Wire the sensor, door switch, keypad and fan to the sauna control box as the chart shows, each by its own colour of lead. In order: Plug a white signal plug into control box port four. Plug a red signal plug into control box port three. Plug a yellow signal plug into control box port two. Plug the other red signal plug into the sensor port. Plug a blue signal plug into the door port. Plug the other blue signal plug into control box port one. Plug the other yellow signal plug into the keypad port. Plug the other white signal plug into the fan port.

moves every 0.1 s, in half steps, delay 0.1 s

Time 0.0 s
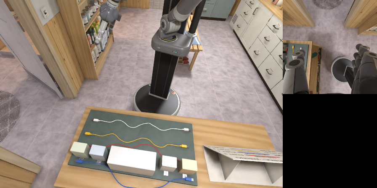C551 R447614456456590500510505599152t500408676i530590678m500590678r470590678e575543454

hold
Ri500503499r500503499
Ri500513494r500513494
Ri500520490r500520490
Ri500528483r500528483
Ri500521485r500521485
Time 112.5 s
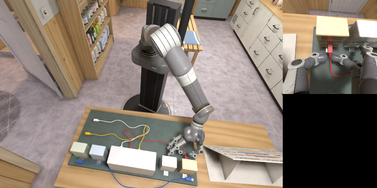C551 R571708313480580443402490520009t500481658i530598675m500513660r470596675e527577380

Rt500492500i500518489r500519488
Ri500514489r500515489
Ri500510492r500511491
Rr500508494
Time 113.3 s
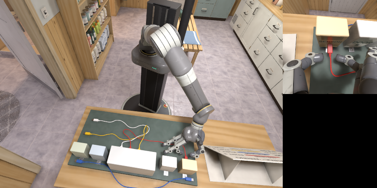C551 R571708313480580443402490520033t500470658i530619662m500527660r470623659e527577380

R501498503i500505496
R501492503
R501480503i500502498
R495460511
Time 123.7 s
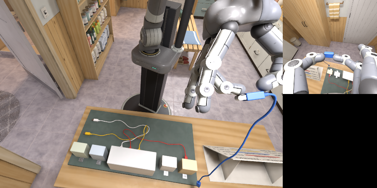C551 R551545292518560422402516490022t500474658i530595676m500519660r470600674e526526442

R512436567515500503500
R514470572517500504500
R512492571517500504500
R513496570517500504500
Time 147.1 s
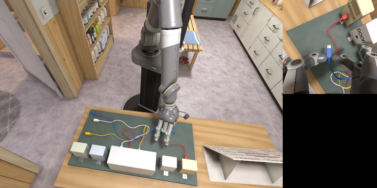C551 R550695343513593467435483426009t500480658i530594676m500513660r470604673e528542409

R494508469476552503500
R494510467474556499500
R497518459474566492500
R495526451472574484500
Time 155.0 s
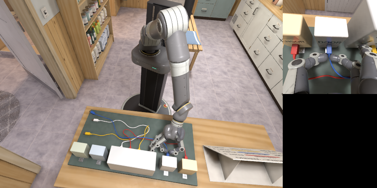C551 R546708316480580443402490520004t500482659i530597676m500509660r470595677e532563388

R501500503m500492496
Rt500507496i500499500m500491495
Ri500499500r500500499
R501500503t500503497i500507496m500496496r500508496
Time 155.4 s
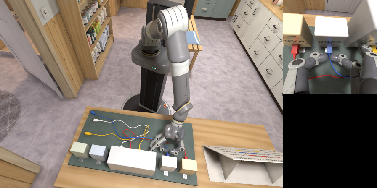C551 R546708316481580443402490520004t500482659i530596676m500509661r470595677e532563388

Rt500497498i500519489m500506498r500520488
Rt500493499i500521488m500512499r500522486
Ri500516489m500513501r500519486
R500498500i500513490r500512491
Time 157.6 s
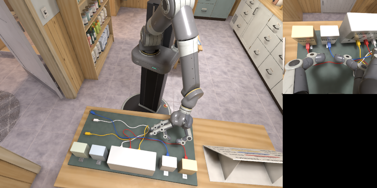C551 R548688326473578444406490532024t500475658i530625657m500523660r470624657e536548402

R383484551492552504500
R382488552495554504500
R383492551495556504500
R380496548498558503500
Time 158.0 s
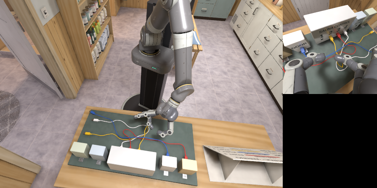C551 R523684338452575454425492565024t500475658i530625657m500523660r470624657e534544407

R380498548501558503500
R378498550503558502500
R378500550506560502500
R380504548506560502500e451516476
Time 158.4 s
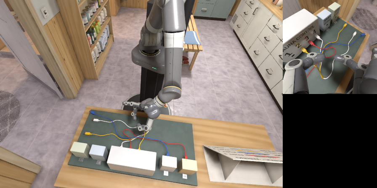C551 R497683349437574478459492591024t500475658i530625657m500523660r470624657e529544407

R380508548509560501500
R378514547509560501500
R379518546510558500500
R381524547513558499500
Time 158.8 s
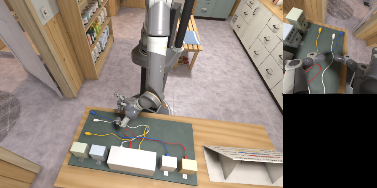C551 R471685361434574512503487599024t500475658i530625657m500523660r470624657e518548401

R381532547513556499500
R385544545513554499500
R390552544514552497500
R404556538512544496500e392584477
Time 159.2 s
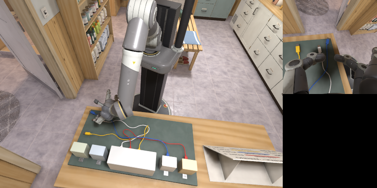C551 R445692372447572545543477587024t500475658i530625657m500523660r470624657e501560392

R421554531509534497500e384578496
R453546519506518499500e415558504
R484534506502506501500e453536504
R500518500e481514504
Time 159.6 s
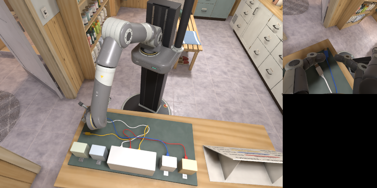C551 R429704379464569563564469571024t500475658i530625657m500523660r470624657e479577389

hold
hold
hold
R502502501494498501500
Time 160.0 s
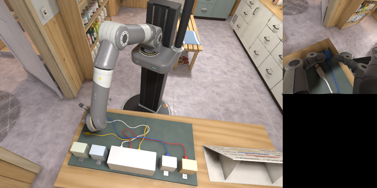C551 R429706379463569563564470571024t500475658i530625657m500523660r470624657e477579390

R501508506487496501500
R499514512476492503500
R503522514469490503500
R505528511474490502500
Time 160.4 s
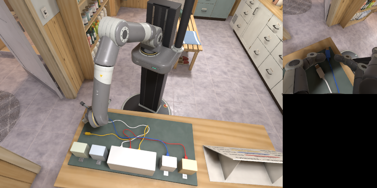C551 R428708380460574555562478575024t500475658i530625657m500523660r470624657e477574392

R503532507482494502500
R501530503490496500500
R500522500
hold
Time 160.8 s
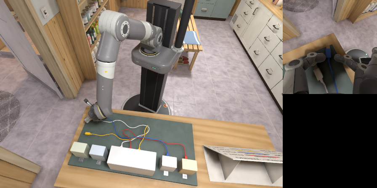C551 R429715381456580541559490580024t500475658i530625657m500523660r470624657e477572394

R502504501
hold
hold
Rt500505501m500495500
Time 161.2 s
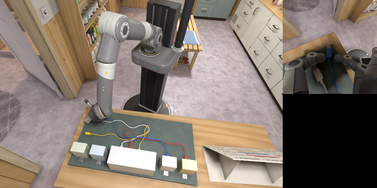C551 R429716381456580541558491581024t500476657i530625657m500523660r470624657e477572394

hold
Rt500505500m500495500
Rt500504500m500495500
Rt500504500m500495500
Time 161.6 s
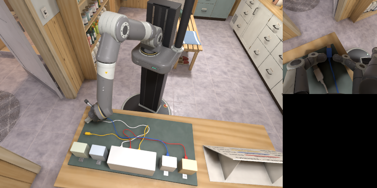C551 R429716381456580541558491581016t500478658i530625657m500518660r470624657e477572394

Rm500495500
Rt500501499i500499501m500497498r500499501
Rt500503497i500495505m500493495r500497503
Rt500506496i500493506m500489493r500494505
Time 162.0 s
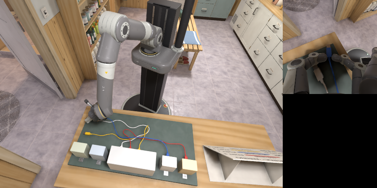C551 R429716381456580541558491581013t500479658i530624657m500515660r470624657e477572394

Rt500507496i500493506r500492506
Rt500508497i500492506m500489495r500492506
Ri500492506r500492506
Ri500492506r500492505
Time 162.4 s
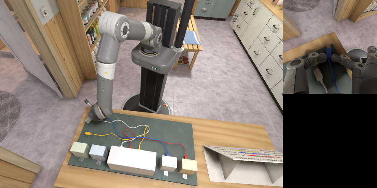C551 R429716381456580541558491581011t500480657i530616665m500514659r470615664e477572394

Ri500492505r500492505
R501502503i500492505r500492505
R501494503t500511495i500493504m500484492r500493504
R501478503t500512494i500493504m500483491r500493504
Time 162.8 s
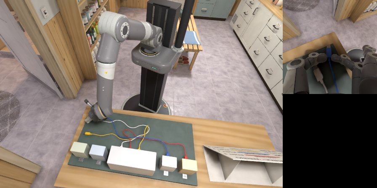C551 R429716381456580541558491581010t500480657i530606671m500514659r470606670e477572394

R503450499500498500500t500511495i500494503m500484492r500493504
R511418495500494500500t500507496i500495503m500490495r500494503
R535404488500480500500t500506497i500496502m500491496r500494503
R570406475500460500500
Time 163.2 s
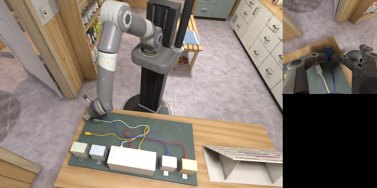C551 R431703381455580539555491583010t500481658i530599675m500514660r470598674e480564398

R598420463502444501500t500507496i500499500m500489494
R613438456502434501500t500508496i500499500m500487493
R617458449500430500500t500510495i500499500m500485492e563450536
R621472444500428500500t500511494i500498501m500483491e553464529
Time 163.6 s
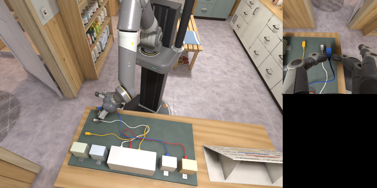C551 R452687371442580515513491599010t500481658i530596676m500514660r470595676e495546408

R620484442500426500500t500512494m500482490
R621494437500426500500
R617502435500428500500
R615510435499428497500
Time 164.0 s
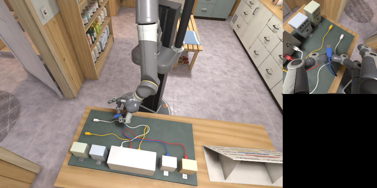C551 R475684359442580486465491593010t500481658i530595676m500514660r470595676e506540412

R613522434499428497500e507510483
R608534434498430499500e495524468
R601548431498434499500
R593560431499436497500
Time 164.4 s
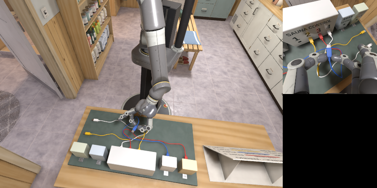C551 R504689342460580455418490556010t500481658i530595677m500514660r470595676e510543408

R576566431498448496500
R549568432498464496500
R522558443499480497500
R504540459499492497500
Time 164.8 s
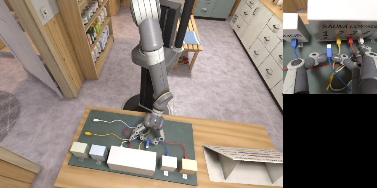C551 R519703327478580445404491525010t500481658i530595677m500514660r470595676e507555395

R495522475m500481489
R493510488498500499500t500511494i500499500m500483490r500499501
Rt500509495m500485492
Rt500510494m500483491
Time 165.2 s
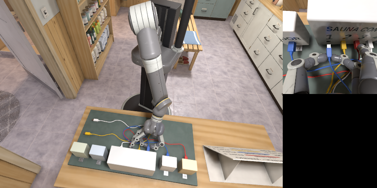C551 R519708322479580444403491523010t500481658i530594677m500514660r470595676e506562390

Rt500512494m500481490
Rt500512493i500501500m500481489r500499500
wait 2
Rt500511494m500483491
R498500499t500507496i500498500m500488494r500498501
Rt500506497i500499500m500489495r500499501
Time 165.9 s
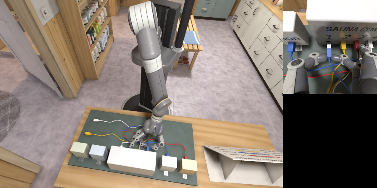C551 R519708322479580444403492524010t500481658i530595677m500514660r470595676e505562390

Rt500508496m500488494
Rt500510495i500501499m500485492
R500500493500498500500t500511494m500483490
R500500486499496502500t500512493m500481489
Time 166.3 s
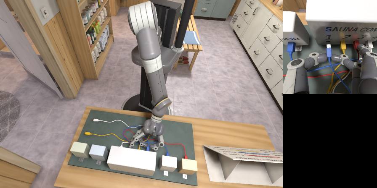C551 R519708322479580444403492524010t500481658i530593676m500514660r470595676e505562390

R499500484i500501500
R499500487498498499500
R500498490m500481489
R498498492
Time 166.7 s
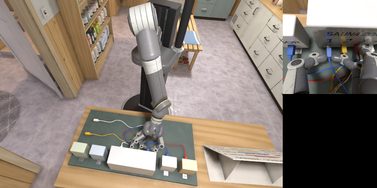C551 R518708319480580443403492523010t500481658i530595676m500514660r470595676e505563389

R498498492500500500500
R497500491500502500500
R495500489
hold
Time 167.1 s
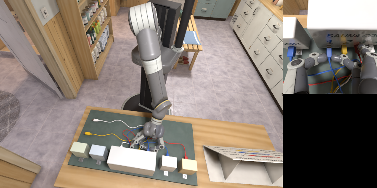C551 R519708319480580444403492523010t500481658i530595676m500514659r470594677e505563389

hold
R495500489
R495500489499502502500
R495500489
R495500489
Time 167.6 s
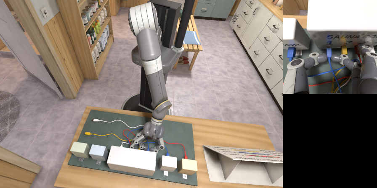C551 R518707318479580444403492524010t500481658i530595676m500514659r470594677e506563389

R495500489500500500500
hold
hold
R496500495t500511495i500503499m500483491r500503498
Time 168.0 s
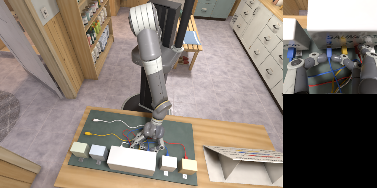C551 R519708318480580444403492524010t500481657i530595676m500514659r470594677e506563389

R500500500t500506497i500514493m500491495r500515492
Rt500501499i500521487m500501499r500521488e494502498
Rt500499500i500524484m500504500r500521487
Ri500516489m500504500r500519486
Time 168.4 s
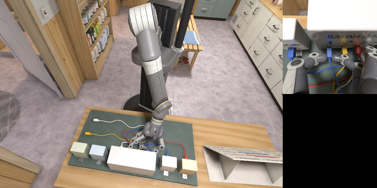C551 R519707318479580444403492524011t500481658i530607670m500515660r470606671e505563389

Ri500510492m500503501r500519484
Rr500517485
Rm500500501r500513488
R499500504i500503497m500499500
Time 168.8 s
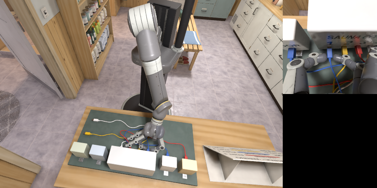C551 R519708318479580444403492524016t500480658i530622659m500519660r470628653e505563389

R499500509502496501500r500503496
R499500512501494503500r500501499
R498502513i500504496r500502499
R499502512502496501500r500501499
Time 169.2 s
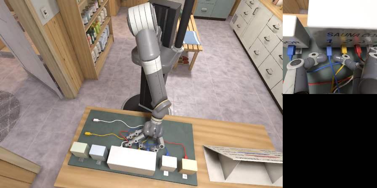C551 R518708320480580443403491522016t500480658i530622660m500518660r470630652e504563389

R499502509r500498502
R499500504500498500500
hold
Rr500502498
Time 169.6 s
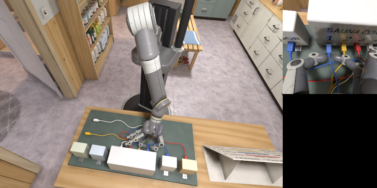C551 R518708321481580443402490520016t500480658i530622659m500518660r470626655e504562390

Rr500502498
Rr500502498
Rt500504500i500503498m500496500r500499500
Rt500505500m500495500r500499501
Rm500495500
Rt500498500m500495500
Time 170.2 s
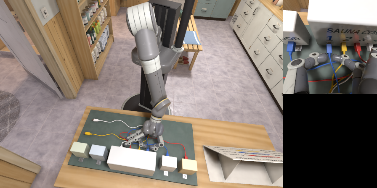C551 R518708321481580443402490520011t500482658i530623658m500516660r470623658e504562390

Rm500494500
hold
Rt500499500m500494500
Rm500494499
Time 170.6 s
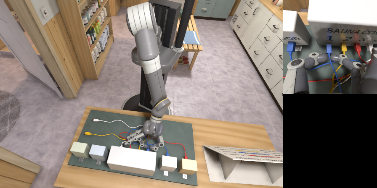C551 R518708321481580443402490520007t500480658i530624657m500510661r470624657e504562390

Rm500494499
Rt500504499i500499501m500497498
R498500499t500507498i500495504m500494496r500497502
Rt500509496i500493506m500491494r500493506
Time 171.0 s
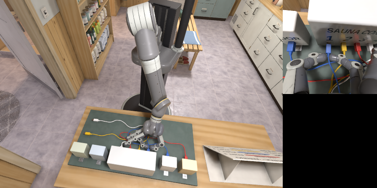C551 R518708321481580443402490520005t500479659i530624657m500507661r470625657e504562390

Ri500492506r500490508
Ri500492506m500490494r500492506
Ri500492506r500494505
R498500496i500492505r500497502
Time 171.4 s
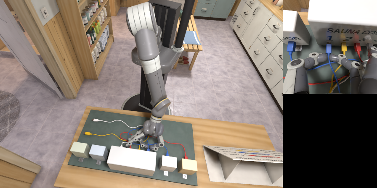C551 R518708321481580443402490520004t500480659i530616664m500507661r470612667e504562390

R499498494i500492505r500498501
R498498489i500492505r500497502
R497498483i500492505r500495503
R496498481t500509496i500492505r500494504
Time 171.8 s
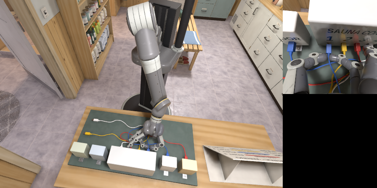C551 R519708321481580444402491520004t500480659i530606670m500508661r470611668e504562390

R495498475i500492504r500495503
R495498472r500495503
R495498472
hold
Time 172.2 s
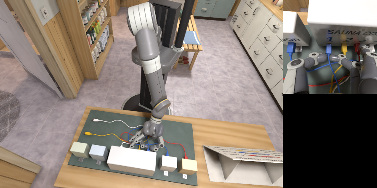C551 R519708320481581444402491520005t500480659i530597675m500508660r470607670e504563389

Ri500498501r500496502
hold
Rr500495503
Rr500494503
R495496479
R494496484
R492496487r500495503
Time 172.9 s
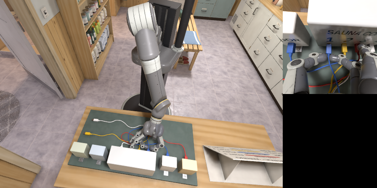C551 R519708320481581444402491520005t500480659i530594677m500508659r470603673e504563389

R492496490
R493496485
R492498480
R493496475r500498501
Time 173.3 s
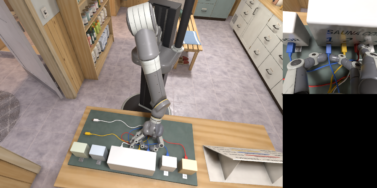C551 R518708320481581444402491520005t500480659i530594677m500507660r470601674e504563389

R494496474
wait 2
R493496475
hold
R493496478
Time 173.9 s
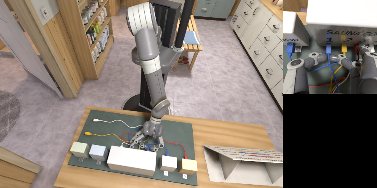C551 R518708320481581444402491520005t500480659i530594677m500508659r470601674e504563389

R492496483
R493496485
R492496490
R492496487
R492496483
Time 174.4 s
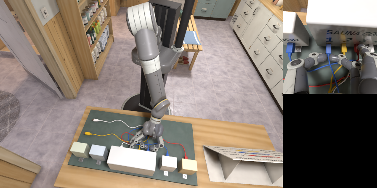C551 R518708320481581444402491520005t500479659i530594677m500507660r470601674e503563390

R493496478
R493496475
R491496474
hold
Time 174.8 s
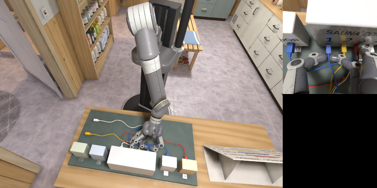C551 R518708320481581444402491519005t500479659i530594677m500508659r470601674e504563389

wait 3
R492496480
R493496485497500501500
R493494488
R494494491498500499500
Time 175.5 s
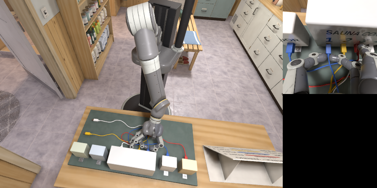C551 R518708320482580443402491519005t500479660i530594677m500507659r470601674e503563390

R493494485
R494496481
R493496478
R493496475
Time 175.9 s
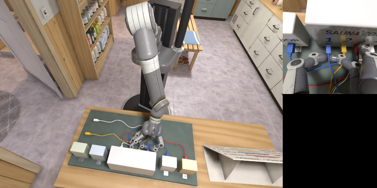C551 R518708320482581444402492519005t500479660i530594677m500507659r470601674e503563390

hold
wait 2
R492496480498500503500
R494498484498500506500
R493502488500500507500
